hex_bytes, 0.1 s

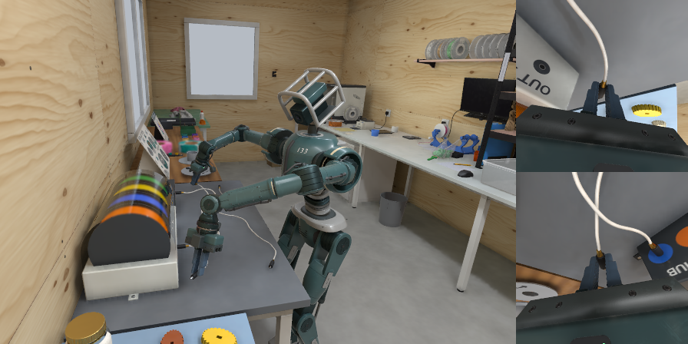R -319 585 1572, -34 93 14, -36 0 -93, 13. L -166 599 831, -18 93 -33, 87 -1 -50, 13. Base. Camera 664, 1 31 95, 100 -3 0

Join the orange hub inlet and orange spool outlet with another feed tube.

80988A7E9793803709FF18107EA7C587A7F7934FEF800800800
